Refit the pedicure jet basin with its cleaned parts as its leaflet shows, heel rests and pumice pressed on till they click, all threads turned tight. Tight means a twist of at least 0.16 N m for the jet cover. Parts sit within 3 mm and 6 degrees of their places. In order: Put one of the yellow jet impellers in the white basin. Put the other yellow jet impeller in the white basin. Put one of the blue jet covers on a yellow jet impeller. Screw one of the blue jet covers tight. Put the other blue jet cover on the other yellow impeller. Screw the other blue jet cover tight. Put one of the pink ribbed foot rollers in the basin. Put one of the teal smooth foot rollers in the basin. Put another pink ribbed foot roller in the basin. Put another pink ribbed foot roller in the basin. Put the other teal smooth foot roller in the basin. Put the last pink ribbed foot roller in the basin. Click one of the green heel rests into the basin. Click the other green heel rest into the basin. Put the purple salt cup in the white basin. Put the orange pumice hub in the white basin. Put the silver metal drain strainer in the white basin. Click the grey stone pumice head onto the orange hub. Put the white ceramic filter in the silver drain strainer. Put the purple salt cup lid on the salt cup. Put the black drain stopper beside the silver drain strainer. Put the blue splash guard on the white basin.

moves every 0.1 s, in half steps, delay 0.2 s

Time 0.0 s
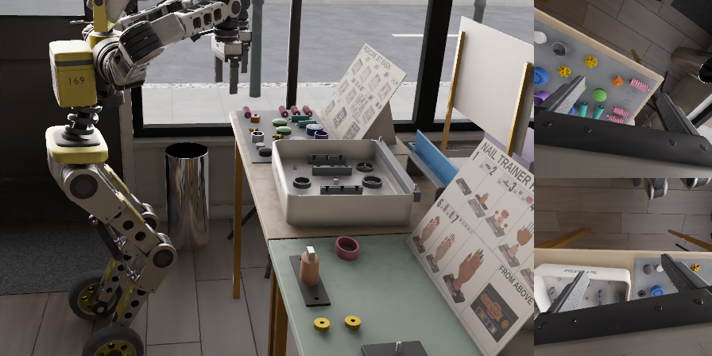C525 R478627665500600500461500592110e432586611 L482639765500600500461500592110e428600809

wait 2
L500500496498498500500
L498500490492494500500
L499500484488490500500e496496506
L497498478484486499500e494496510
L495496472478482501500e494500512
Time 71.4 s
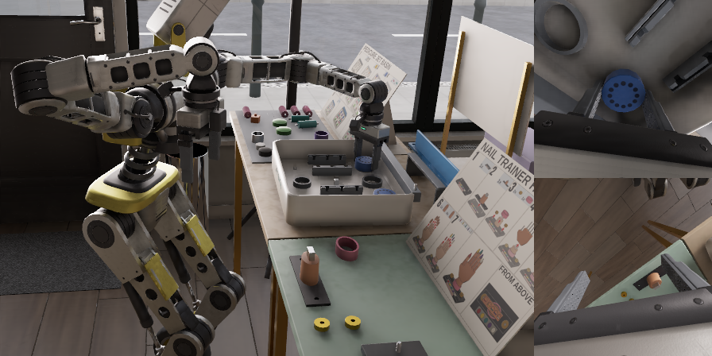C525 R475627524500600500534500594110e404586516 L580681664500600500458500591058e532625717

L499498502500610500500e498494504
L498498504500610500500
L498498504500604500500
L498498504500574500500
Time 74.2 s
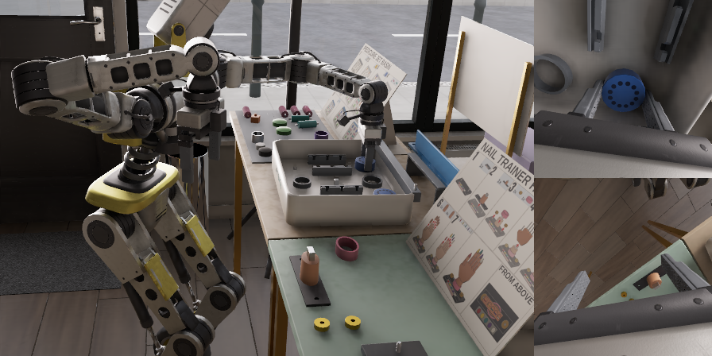C525 R475627524500600500534500594110e404586516 L580681663501600500519500598058e532624717

L498498504500576500500
L497498505502534501505
L499498506502472501500
L499498506499418502500
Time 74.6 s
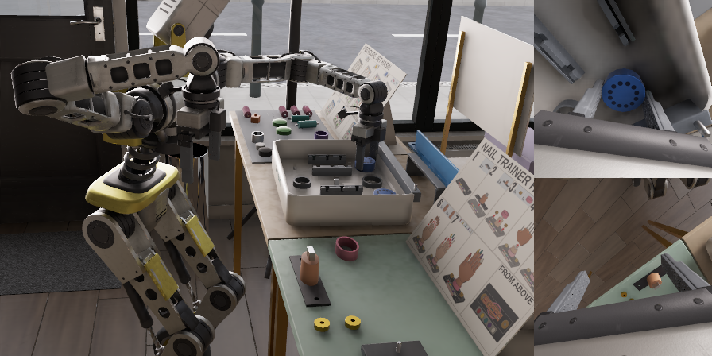C525 R475627524500600500534500594110e404586516 L580681663500600500568500573060e532624717

L500500500500394500500e500496500
L500500500500390500500
L500500500500390500500
L500500500500390500500
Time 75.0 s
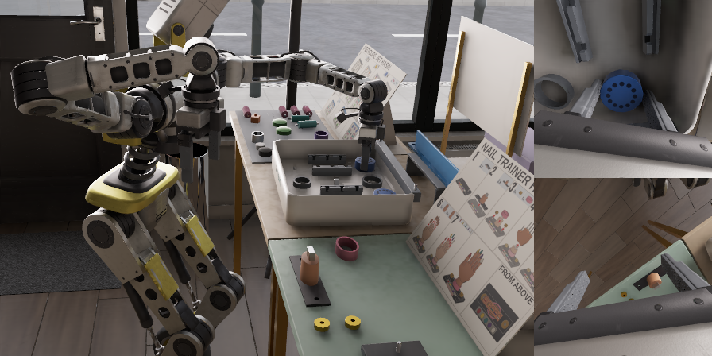C525 R475627524500600500534500594110e404586516 L580681664500600500504500600063e532624718

L500500500500390500500
L500500500500396500500e500500500
L500500500500424500500
L501500498500466500493
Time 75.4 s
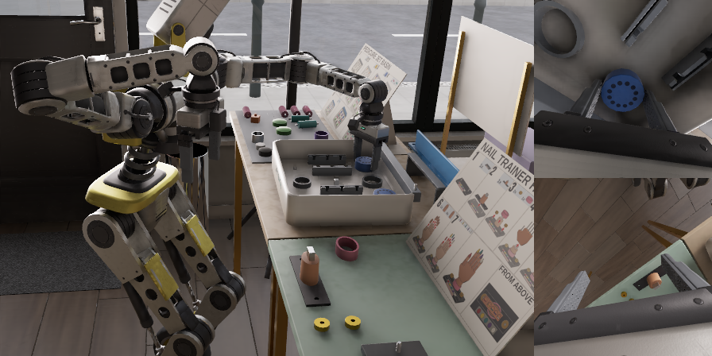C525 R475627524500600500534500594110e404586516 L580681664500600500429500571063e532625718

L500500500500528500500
L500500500500582500500
L500500500500606500496e499494502
L500500500500610500500
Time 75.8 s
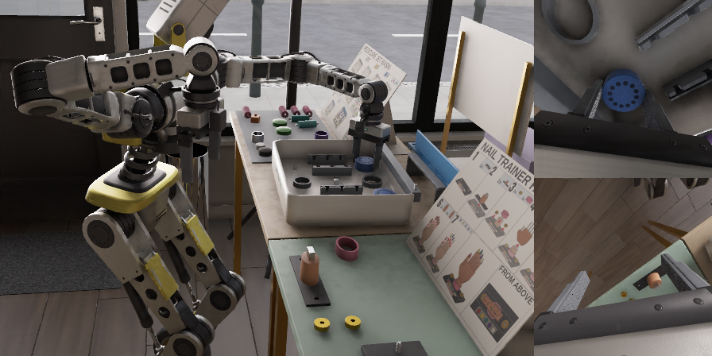C525 R475627524500600500534500594110e404586516 L580681664500600500440500580058e532625717

L499498502500610500500
L499498502500610500500
L498498504500610500500e498496504
L498498504500604500500
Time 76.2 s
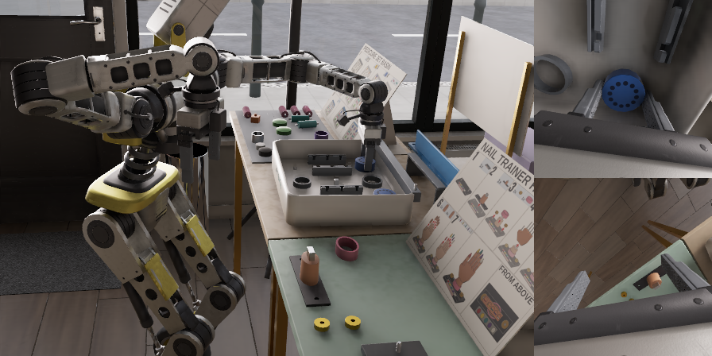C525 R475627524500600500534500594110e404586516 L580681663500600500519500598058e532625717

L498498504500574500500
L500498504500534500510
L500498504502472501505
L500498504499418502500e499498502
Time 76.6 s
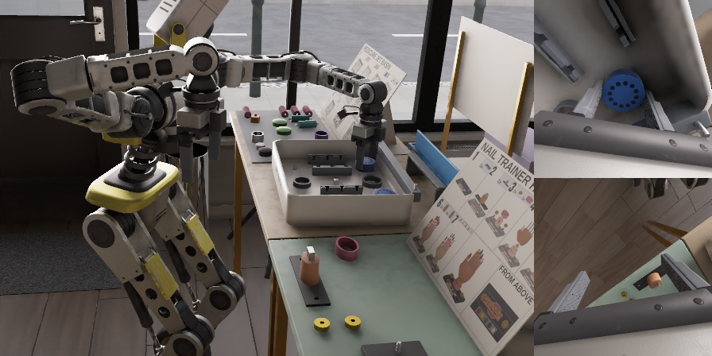C525 R475627524500600500534500594110e404586516 L580681663501600500568500573066e532625718

L500500500499394502500
L500500500500390500500
L500500500500390500500e499498502
L500500500500390500500
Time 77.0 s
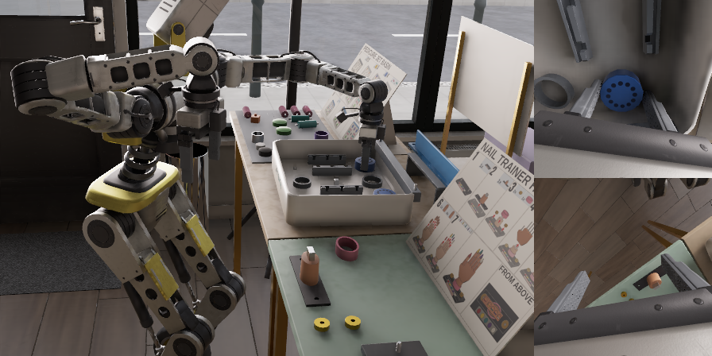C525 R475627524500600500534500594110e404586516 L580681664500600500503500600063e532625718

L500498500500390500500
L500500500500396500500
L500500500500426500500
L501500498500466500492
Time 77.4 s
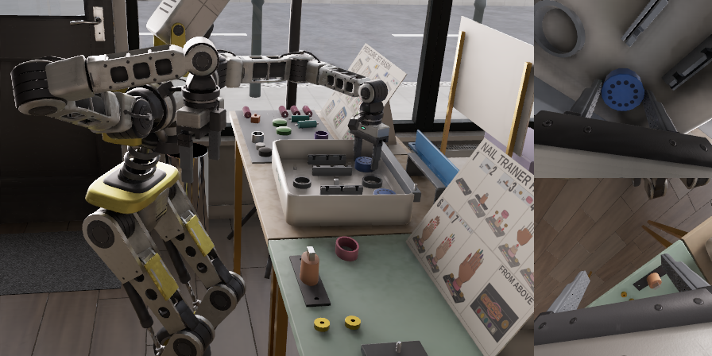C525 R475627524500600500534500594110e404586516 L580681664500600500429500570063e532625718

L500500500500528500500e499494502
L500500500500582500500
L500500500500606500500
L500500500500610500496
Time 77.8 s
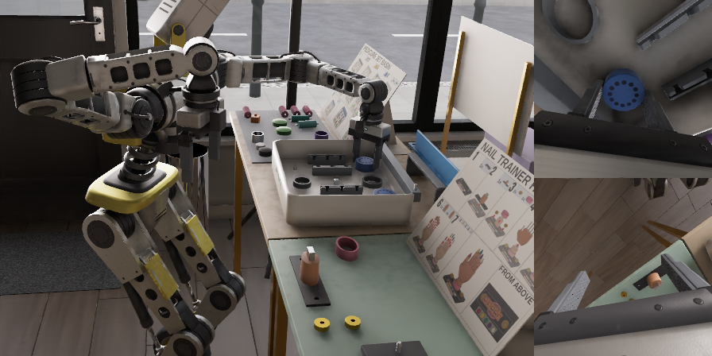C525 R475627524500600500534500594110e404586516 L580681664500600500440500580059e532625717

L499500502500610500500e499496502
L499500502500610500500
L498500504500610500500
L498500504500604500500
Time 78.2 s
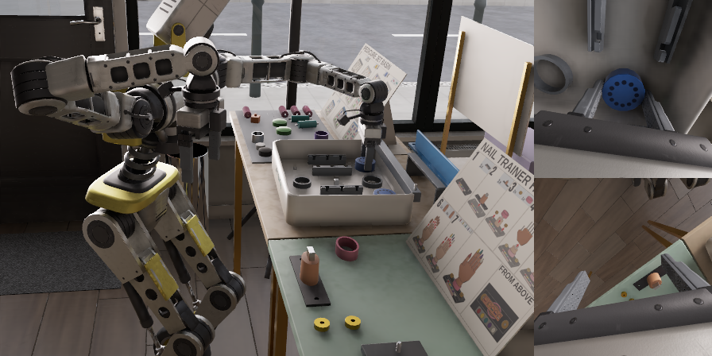C525 R475627524500600500534500594110e404586516 L580681663500600500520500598058e532624717

L498500504500574500500e498496504
L499500506500542500500
L499500506502518501500
hold
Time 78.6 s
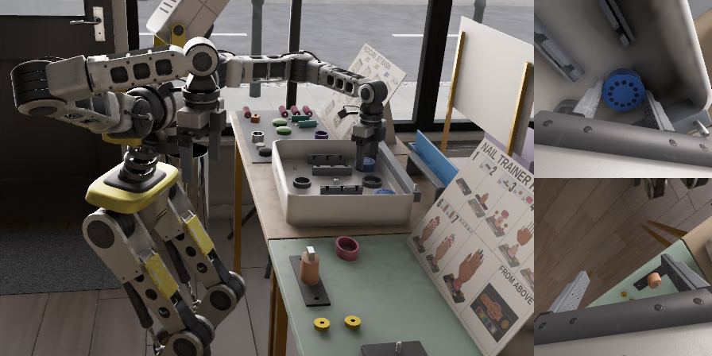C525 R475627524500600500534500594110e404586516 L580681663500600499570500571058e532624718

hold
L499500506502452501510
L499500506500406500505
L499498502500390500500e499496502
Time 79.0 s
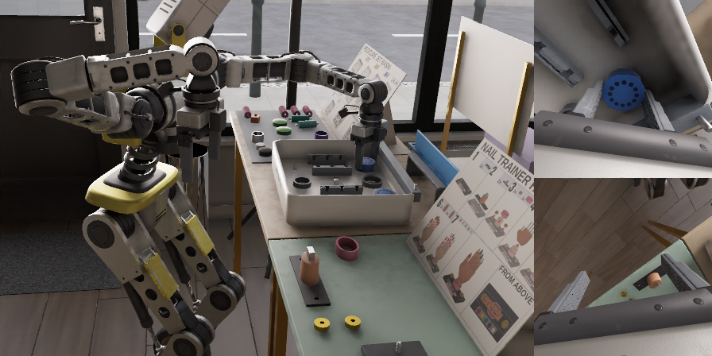C525 R475627524500600500534500594110e404586516 L580681664500600500561500579068e532624718

L500500500499390502500
L503500499500390500500
L500500500500390500500
L498500499500392500500e499496502
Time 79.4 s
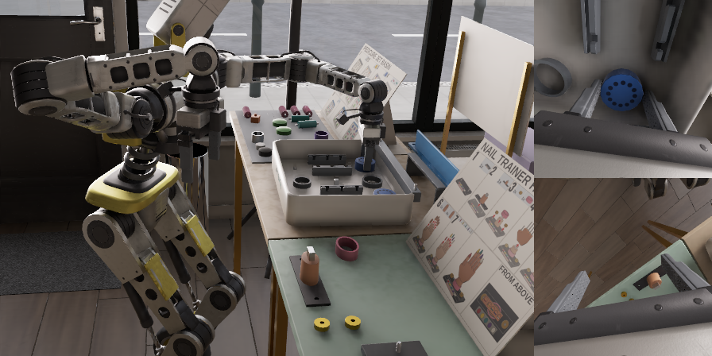C525 R475627524500600500534500594110e404586516 L580681664500600500482500598063e532625718

L500500500500396500500
L500500500500424500500
L500500500500466500492
L500500500500528500500
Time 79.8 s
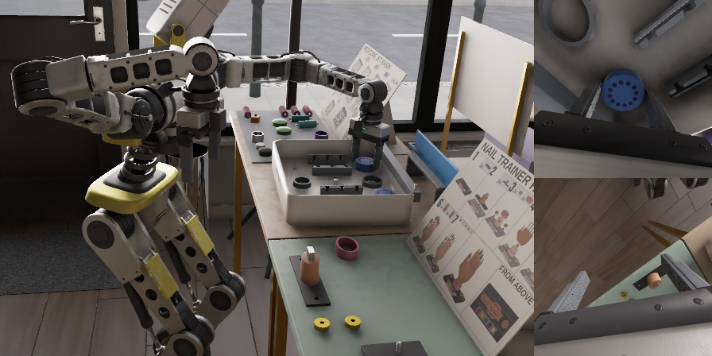C525 R475627524500600500534500594110e404586516 L580681664500600500421500562063e532625718

L500500500500582500500
L500500500500606500500
L500500500500610500496e499492502
L499500502500610500500
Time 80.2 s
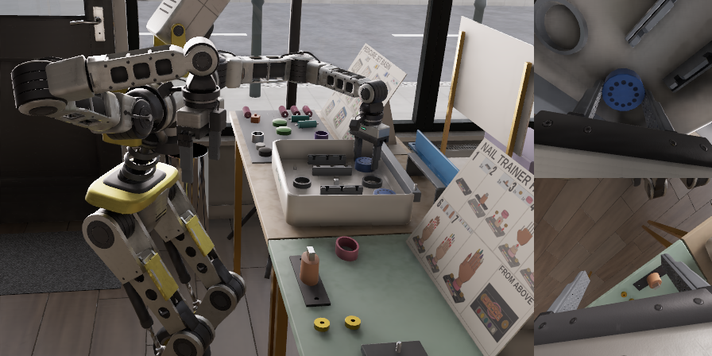C525 R475627524500600500534500594110e404586516 L580681664500600500458500591059e532625718

L499500502500610500500
L498498504500610500500
L498498504500604500500
L498498504500576500500
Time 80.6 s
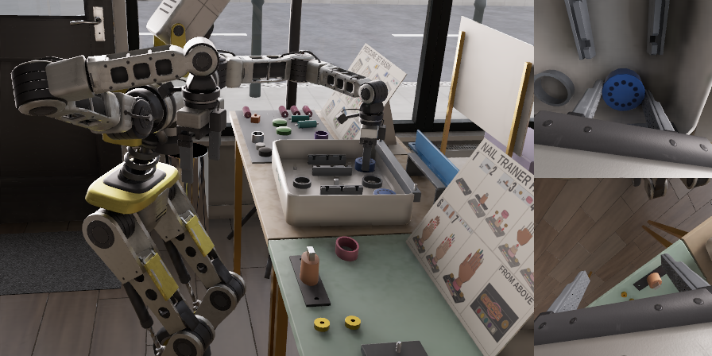C525 R475627524500600500534500594110e404586516 L580681663500600500539500592058e532624717

L500498504500534500510
L499498506502472501505e499492502
L500498504500418500500
L500500500500394500500
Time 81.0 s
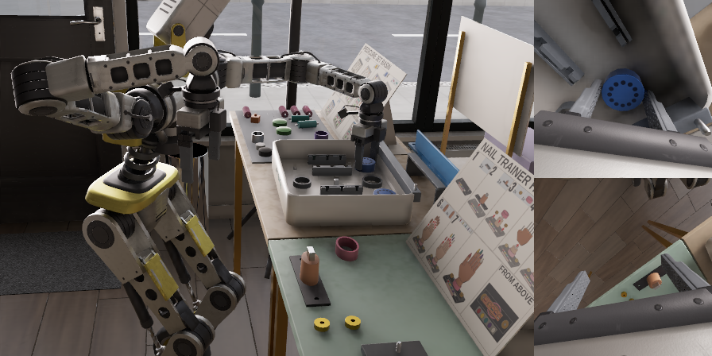C525 R475627524500600500534500594110e404586516 L580681664500600500560500580064e532624718

L500500500500390500500
L500500500500390500500e500498500
L500500500500390500500
L500500500500390500500
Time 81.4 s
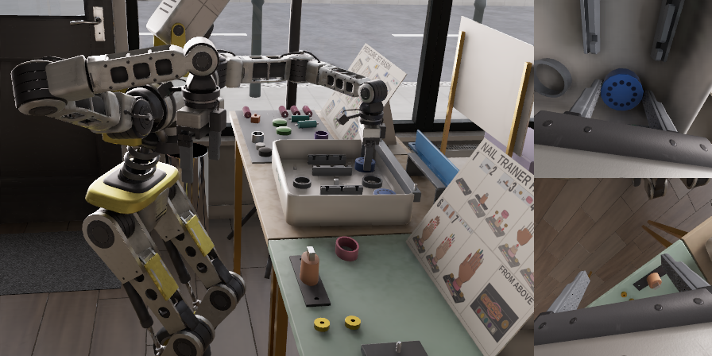C525 R475627524500600500534500594110e404586516 L580681664500600500483500598063e532624718

L500502500500398500500
L500500500498436499500
L501498498498478499500
L500500500
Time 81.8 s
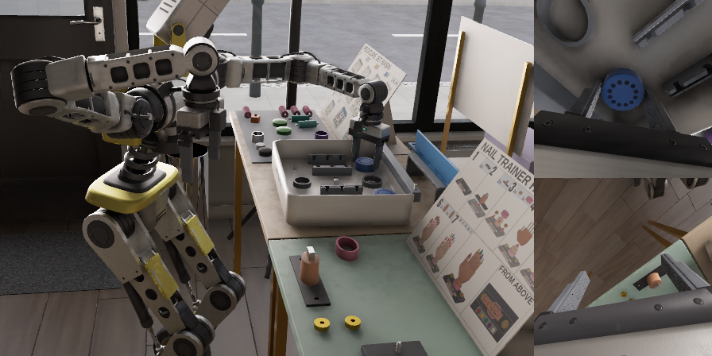C525 R475627524500600500534500594110e404586516 L580681664500600500424500565063e532625718

hold
hold
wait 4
L499500497500500500491
hold
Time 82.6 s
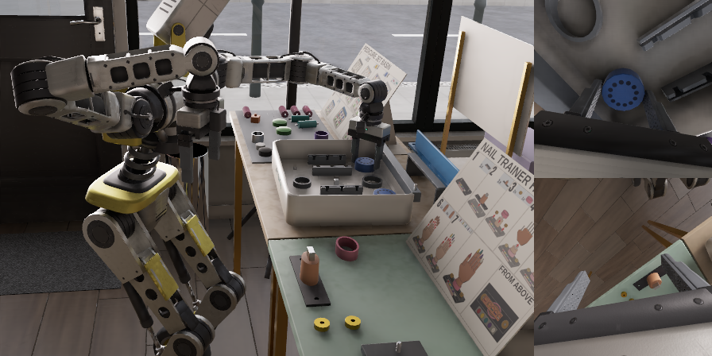C525 R475627524500600500534500594110e404586516 L580681664500600500423500564063e532625718

hold
hold
L500500500500520500495
L500500500500558500500e499494502
L498500499500584500500
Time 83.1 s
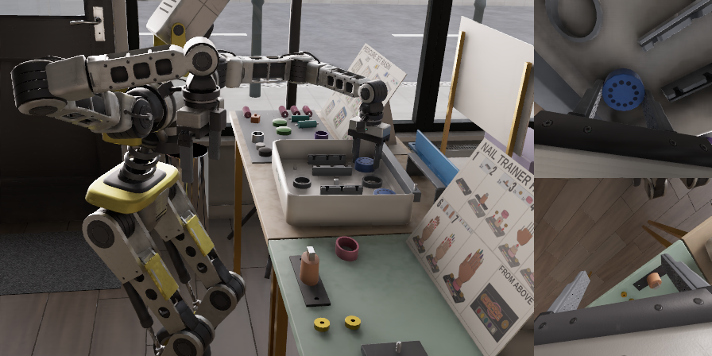C525 R475627524500600500534500594110e404586516 L580681664500600500424500565058e532625718

L498500499500590500500
L498500499500592500500
L497500501500592500500e499496502
L497500501500590500500
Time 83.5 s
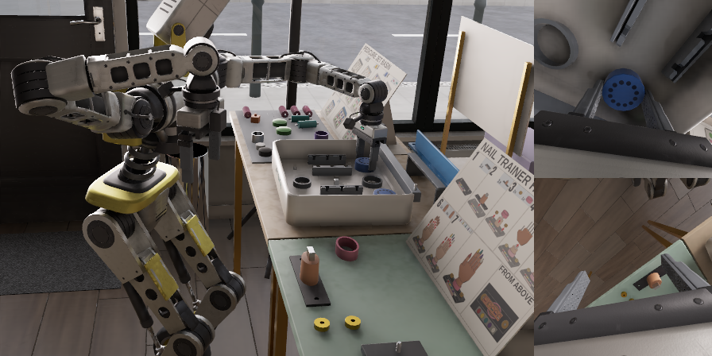C525 R475627524500600500534500594110e404586516 L580681663500600500476500597058e532625718

L499500502500590500500
L499500502500572500500
L498500504500534500500
hold
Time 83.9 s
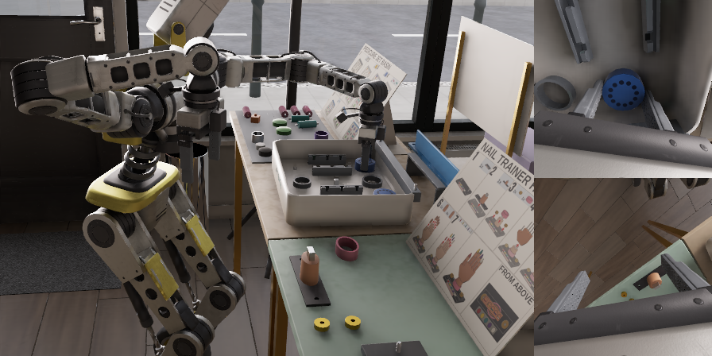C525 R475627524500600500534500594110e404586516 L580681663500600500542500591058e532625717

hold
L498498504502500501510
L498498504502500501506
L498498504500498500500
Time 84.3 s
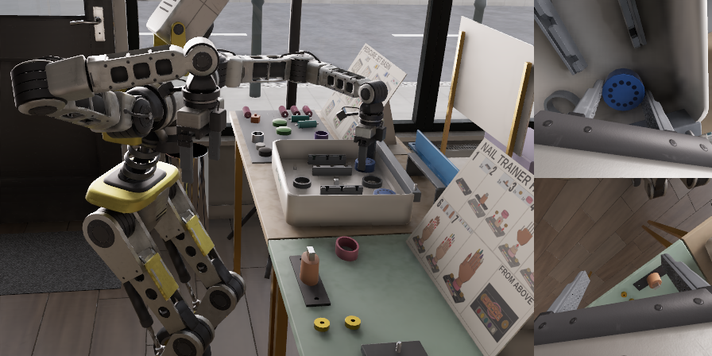C525 R475627524500600500534500594110e404586516 L580681663500600499550500587058e532625717

hold
L500500500500492500500
L500500500500462500500
L500500500500428500500e504496497
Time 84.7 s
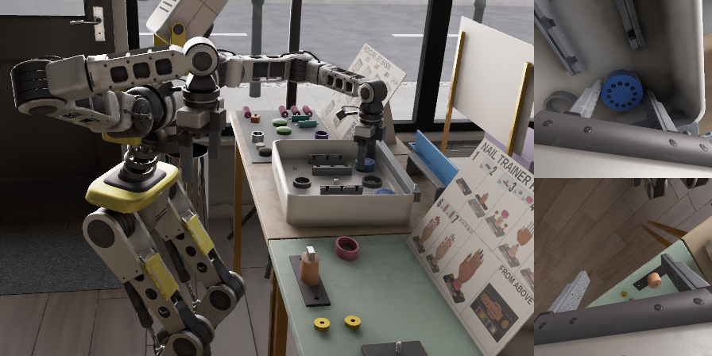C525 R475627524500600500534500594110e404586516 L580681664500600500549500587064e532625718

L500502500500410500500
L500500500500408500500
L500500500500408500500
L500500500500408500500
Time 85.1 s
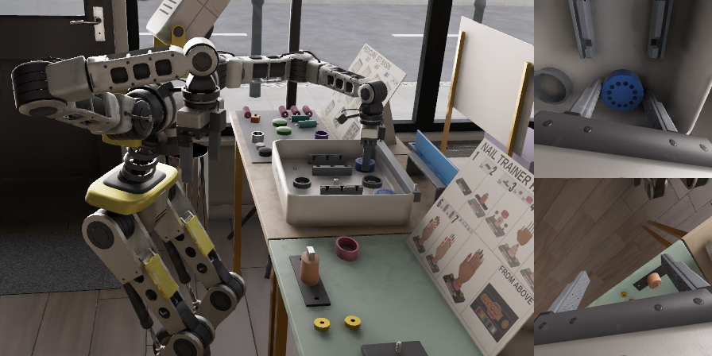C525 R475627524500600500534500594110e404586516 L580681664500600500497500600064e532625718

L500500500500410500500e500496500
L500500500500416500500
L500500500500448500500
L500502500500482500500
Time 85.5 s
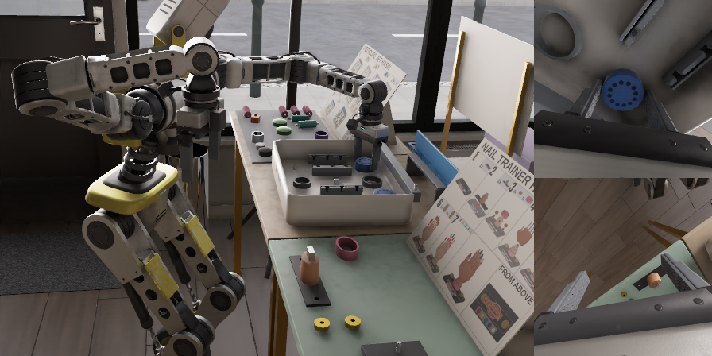C525 R475627524500600500534500594110e404586516 L580681664500600500434500575064e532624718

hold
hold
L500500500500500500491
hold
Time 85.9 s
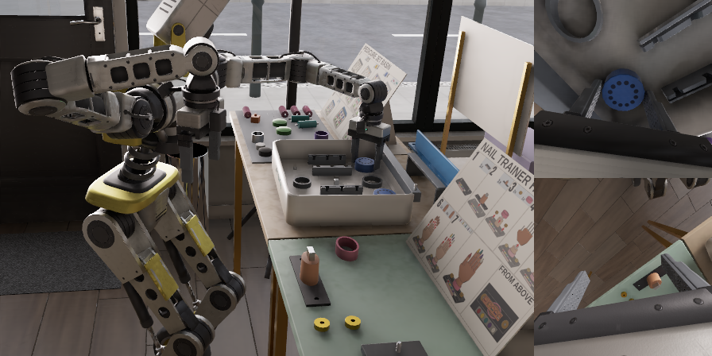C525 R475627524500600500534500594110e404586516 L580681664500600500423500564064e532625718

hold
hold
L500500500500508500494
L500500500500540500500
L500500500500572500500
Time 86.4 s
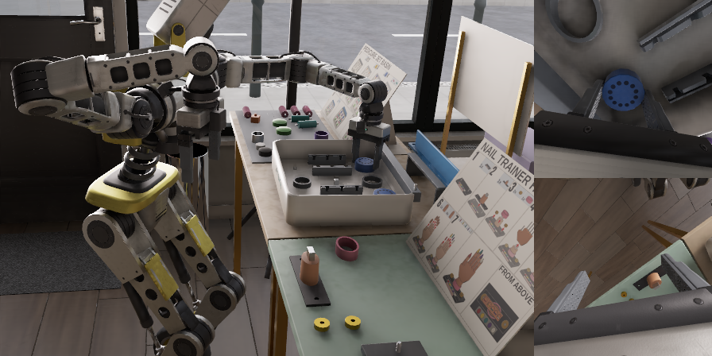C525 R475627524500600500534500594110e404586516 L580681664500600500423500564058e532625718

L500500500500588500500
L500500500500590500500e499494502
L500500500500590500500
L499500502500586500500
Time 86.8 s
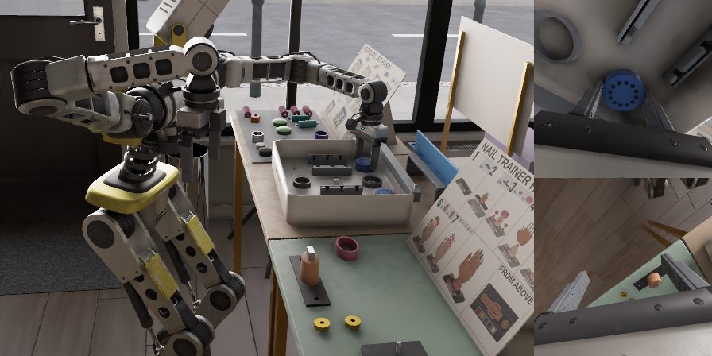C525 R475627524500600500534500594110e404586516 L580681663500600500467500594058e532625718

L499500502500556500500
L499500502502522501506
L499500502502508501504
hold
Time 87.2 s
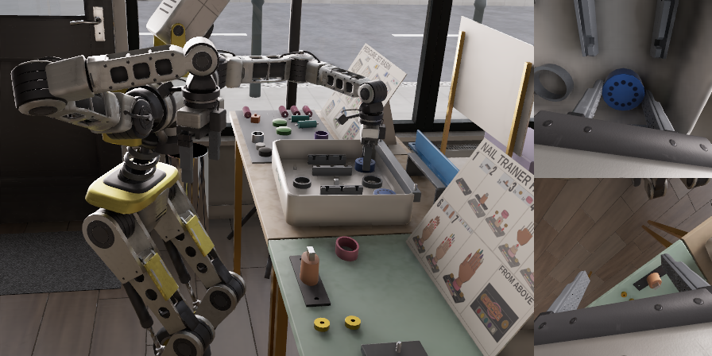C525 R475627524500600500534500594110e404586516 L580681663500600500514500599058e532625717

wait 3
L499500502500502500510
L499500502500502500507
hold
hold
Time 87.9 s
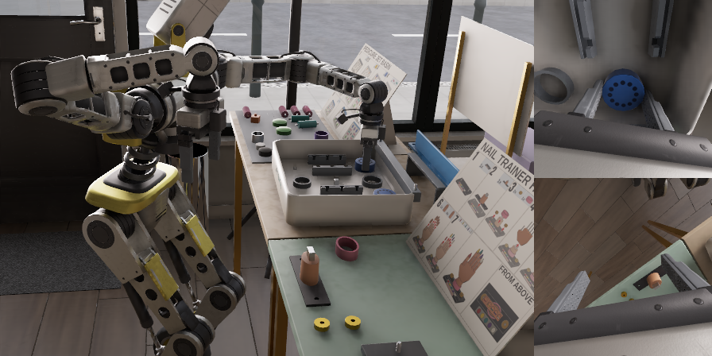C525 R475627524500600500534500594110e404586516 L580681664500600500515500599068e532625718

hold
hold
L500474500500502500500
L499448502500504500500
L498426514500512500500
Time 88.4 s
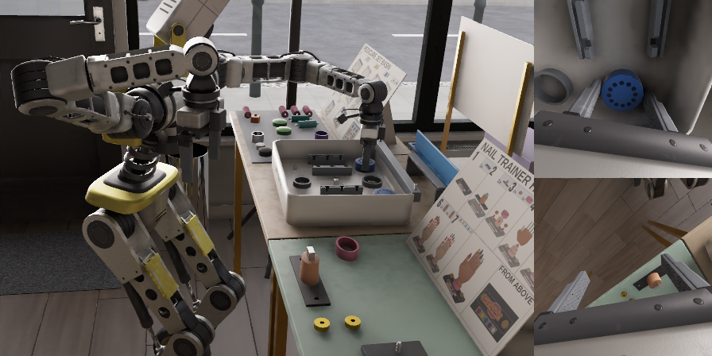C525 R475627524500600500534500594110e404586516 L580681664500600500516500599065e532624718

L492418532500522500500e488466521
L486430559500524500500e473472543
L481454584500524500500e459484560
L477482597500524500500
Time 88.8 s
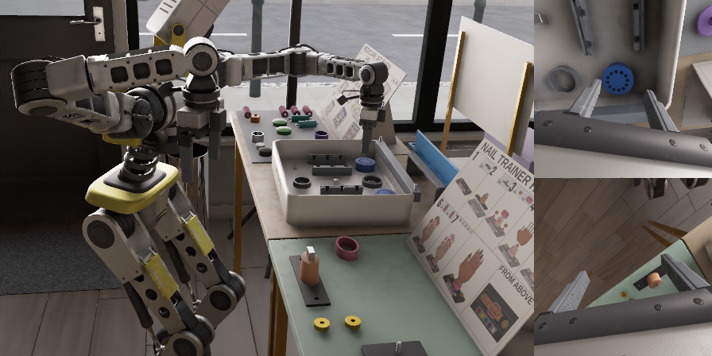C525 R475627524500600500534500594110e404586516 L579664669500600500528500596065e529618723

L475500601500524500500
L474508603502524501500
L476510604502524501500
L476512604500524500500
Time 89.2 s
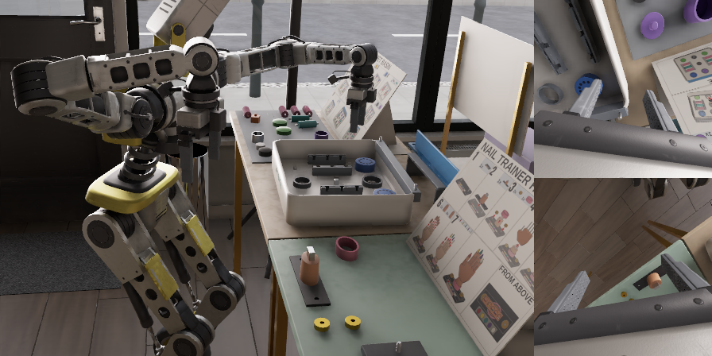C525 R475627524500600500534500594110e404586516 L573661690501600500545500589065e516618737

L474512603500524500468
L475510601502524501500
L477510602502524501500
L476510604500524500500
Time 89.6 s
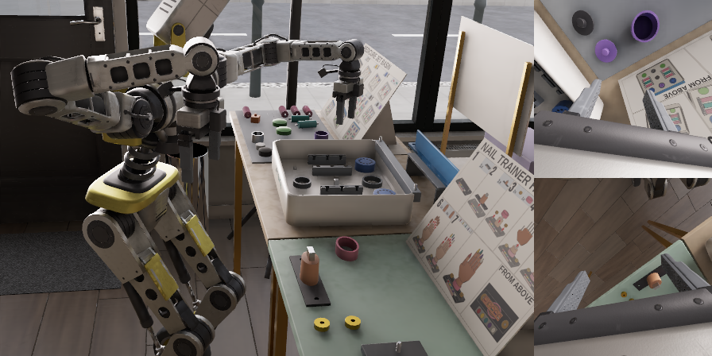C525 R475627524500600500534500594110e404586516 L567663713501600500561500579038e502620747

L474510603500526500500
L474510603502526501500
L477512602502524501500
L477512602500524500500
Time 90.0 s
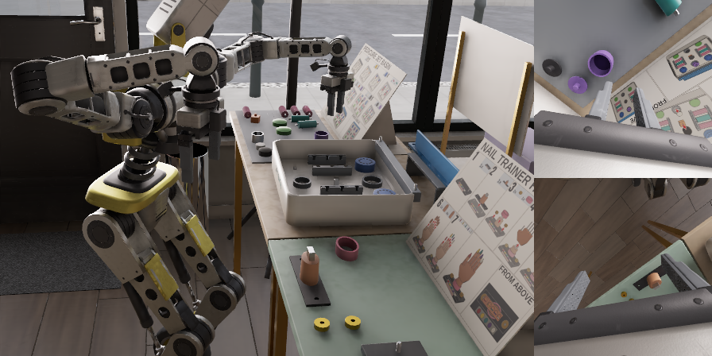C525 R475627524500600500534500594110e404586516 L562665736500600500575500566033e491620753

L474510603500524500500e469504510
L474510603502524501500e476506509
L474510603502526501500e484502506
L476512604500526500500e492500503
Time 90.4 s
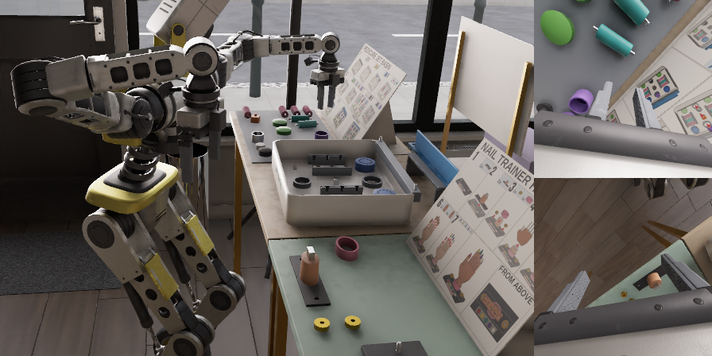C525 R475627524500600500534500594110e404586516 L556668759500600499585500552033e484620755

L477514602500524500500e500502500
L477514597503524499500
L478516594503526499500
L482520577500526500500
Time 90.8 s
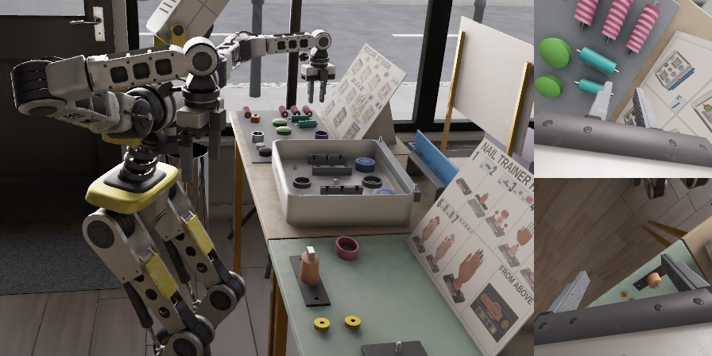C525 R475627524500600500534500594110e404586516 L550671781500600499594500535033e484620755

L488520554500524500500
L496512527503514499500
L501504507
hold
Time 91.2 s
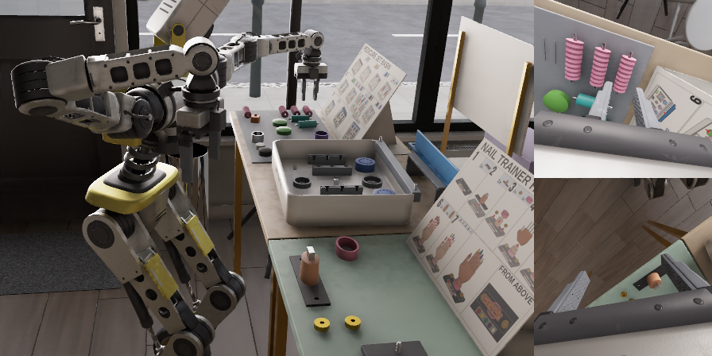C525 R475627524500600500534500594110e404586516 L546675796500600499598500518033e489620753

hold
L500500500
L500506500
L498536499500502500500
L496564498500504500500
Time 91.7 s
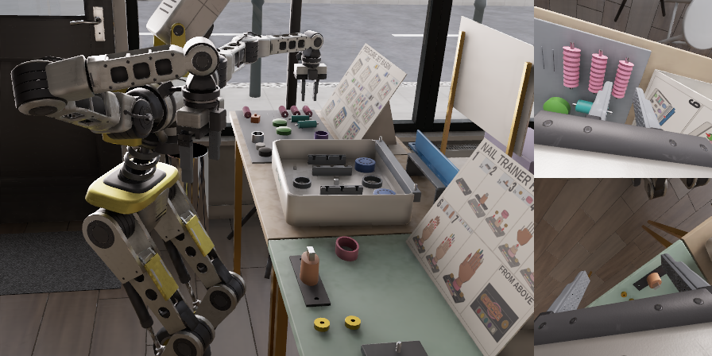C525 R475627524500600500534500594110e404586516 L547675796500600500599500517033e488620753

L498556499
L500532500
L500514500
hold
